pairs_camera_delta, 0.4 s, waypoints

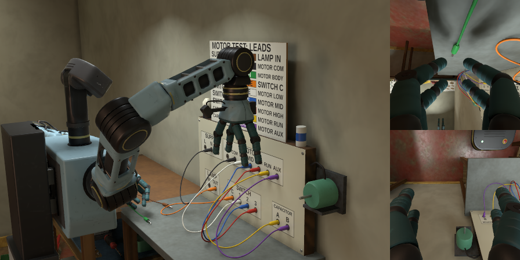R 99 57 1220, 3 98 20, -46 -17 87, 112, tips 19 -66 131, 19 66 131, -19 66 131, -19 -66 131. L -199 261 1851, 49 74 -47, 79 -15 59, 22, tips 19 19 131, 19 -19 131, -19 -19 131, -19 19 131. Base. Camera 691, -3 -98 -20

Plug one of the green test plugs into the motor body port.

R: position x=+0 y=+0 z=+0 index index_x=+0 index_y=+0 index_z=+0 middle middle_x=+0 middle_y=+0 middle_z=+0 ring ring_x=+0 ring_y=+0 ring_z=+0 | L: position x=+23 y=+36 z=-18 rotation rx=-0.1 ry=-1.4 rz=-0.2 grip=+1 thumb thumb_x=+0 thumb_y=+0 thumb_z=+0 index index_x=+0 index_y=-1 index_z=+0 middle middle_x=+0 middle_y=+0 middle_z=+0 ring ring_x=+0 ring_y=+0 ring_z=+0 | base forward=+0 left=+0 turn_left=+0.0
